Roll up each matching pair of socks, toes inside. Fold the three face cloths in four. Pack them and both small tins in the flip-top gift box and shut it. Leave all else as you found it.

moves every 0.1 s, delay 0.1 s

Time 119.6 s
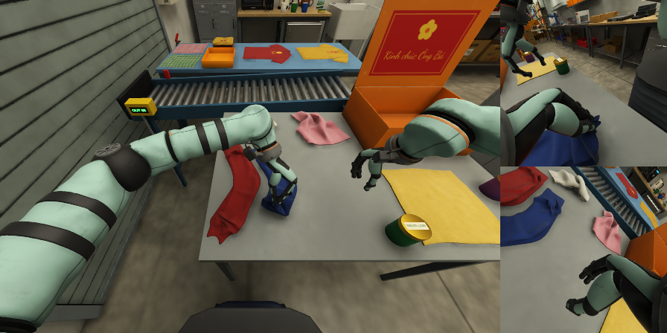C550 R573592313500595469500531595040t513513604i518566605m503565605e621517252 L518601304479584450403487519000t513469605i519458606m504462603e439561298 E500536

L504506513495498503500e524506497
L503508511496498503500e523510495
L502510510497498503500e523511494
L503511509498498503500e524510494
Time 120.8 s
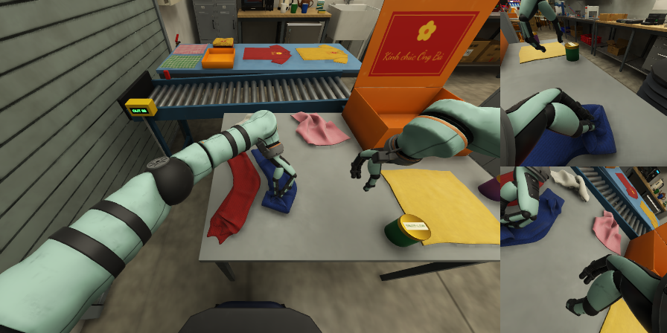C550 R573592313500595469500531595040t513513604i518566605m503565605e621517253 L521610315475574438403479515000t513469605i519458606m504462603e460566294 E500536

L499498498
hold
L499498501501499501500
L500498504501498501500
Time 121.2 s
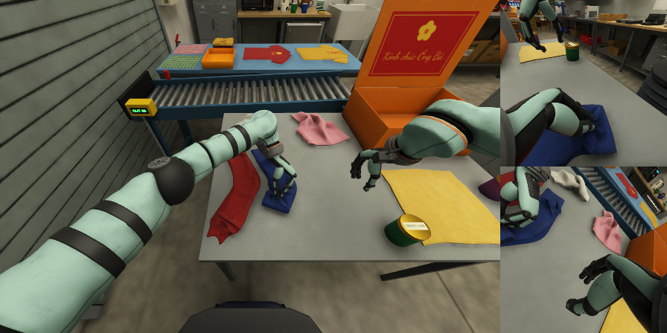C550 R573592313500595469500531595040t513513604i518566605m503565605e621517253 L521610315475574438403479515000t513469605i519458606m504462603e461566294 E500536

L501498505501498501500
L501499504
L500499501500499501500t506459474
L499498499
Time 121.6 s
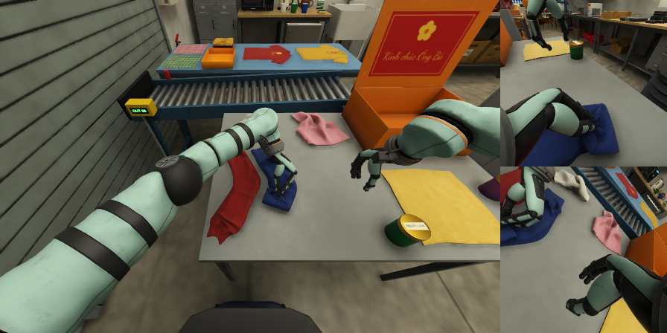C550 R573592313500595469500531595040t513513604i518566605m503565605e621517253 L522610318475574438403477512000t513469605i519458606m504462603e465564293 E500536

hold
hold
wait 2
L497498497
L497498496
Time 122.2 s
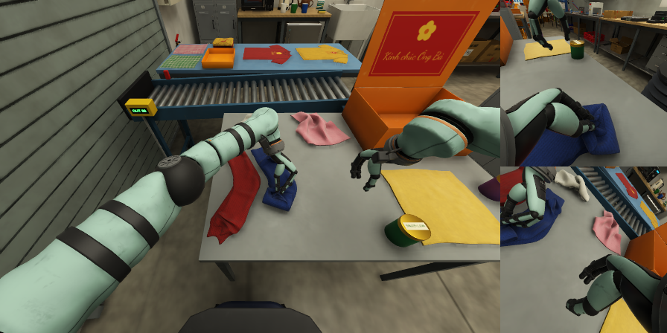C550 R573592313500595469500531595040t513513604i518566605m503565605e621517253 L522610318475574438403477512000t513469605i519458606m504462603e466564293 E500536

hold
hold
hold
Lt505463479i496525485m501506496
Lt502482491i498507496m500494500
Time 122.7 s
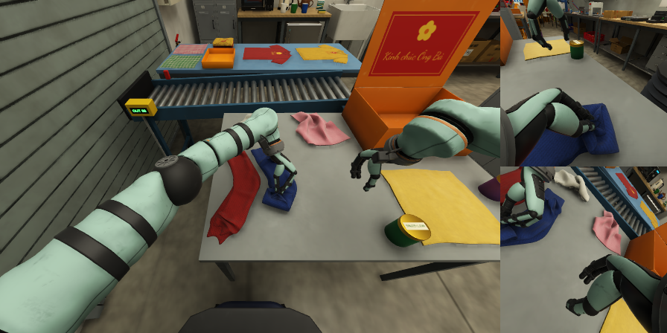C550 R573592313500595469500531595040t513513604i518566605m503565605e621517253 L522610317475574438403477512000t513469605i519458606m504462603e465564293 E500536

Lt500507499i499488500m500481502
Lt500517500i499481500m500477502
Lt500521501i500480499m501480502
Lt500513500i500488499m501490500
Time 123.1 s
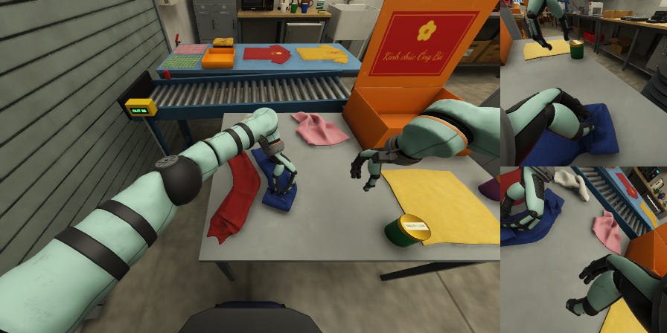C550 R573592313500595469500531595040t513513604i518566605m503565605e621517253 L522610317475574438403477512013t513473604i518447606m503446605e465564293 E500536

Lt500504500i500496500
hold
L499497498i500501500
L499497499e508502497
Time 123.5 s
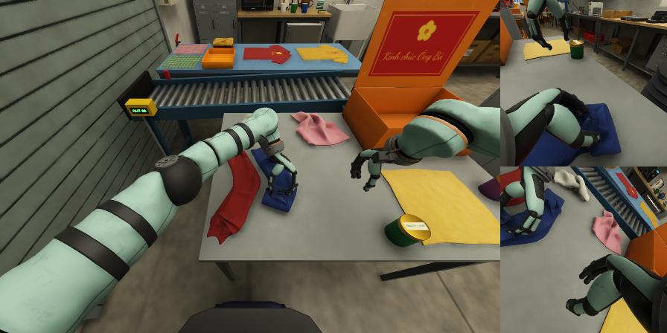C550 R573592313500595469500531595040t513513604i518566605m503565605e621517253 L522610317475574438403477512036t513485604i518436605m504436605e465564293 E500536

L499497499e508503496
L499498499
L498497499
L498497498
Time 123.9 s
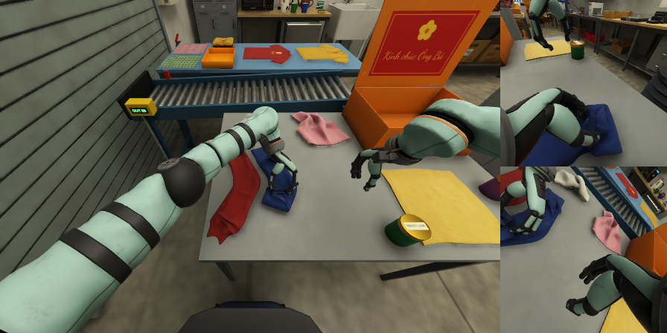C550 R573592313500595469500531595040t513513604i518566605m503565605e621517252 L522610318475574438403477512036t513485605i518437605m504436605e467565292 E500536

L499497498
L499497499
hold
hold
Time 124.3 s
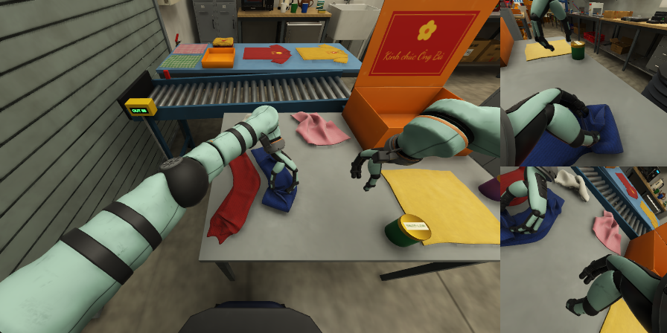C550 R573592313500595469500531595040t513513604i518566605m503565605e621517252 L523609319475574438403477512036t513485605i518437605m504436605e469564292 E500536

L498497498
hold
hold
hold
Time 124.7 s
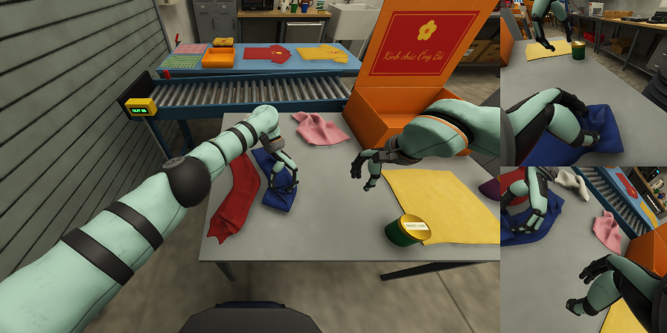C550 R573592313500595469500531595040t513513604i518566605m503565605e621517252 L523609319475574438403477512036t513485605i518437605m504436605e470563292 E500536

hold
L498493500504499499500
L497487504507498498500
L496482506509497498500
L497481507510497498500
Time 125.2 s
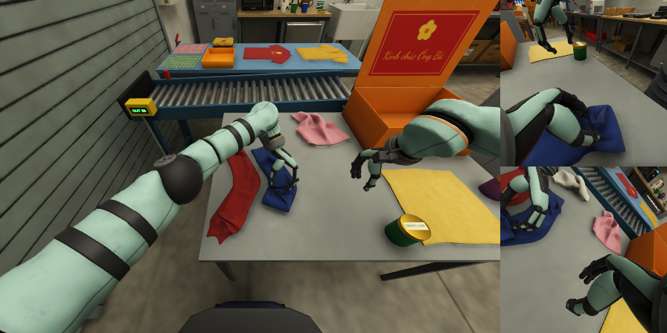C550 R573592313500595469500531595040t513513604i518566605m503565605e620517252 L523608320476577441403477510036t513485605i518437605m504436605e464563294 E500536

L497482506510497498500
L497483504509496499500
L494486500508495501500
L488489497507494502500
